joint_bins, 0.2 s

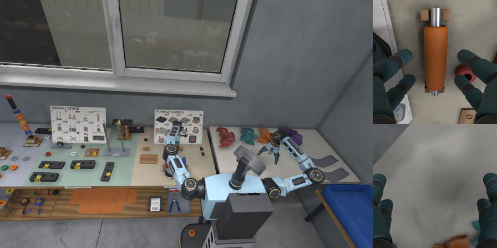R joints -21 99 43 113 -73 106 161, 378 -382 207, -1 0 -100, 65 76 -1, 112, tips 19 -66 131, 19 66 131, -19 66 131, -19 -66 131. L joints 92 28 -98 45 -84 86 -164, 626 283 53, 0 0 -100, -100 0 0, 52, tips 19 34 131, 19 -34 131, -19 -34 131, -19 34 131. Torso joints 540. Base. Camera -508 393 1236, 76 -12 -64, -7 -99 10

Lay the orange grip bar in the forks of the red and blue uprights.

128 128 128 128 128 128 128 255 128 128 128 128 128 128 128 128 128 128 128 128 123 127 128 126 127 123 127 100 128 125 128 128 130 128 128 130 128 128 126 128 128 128 128 128
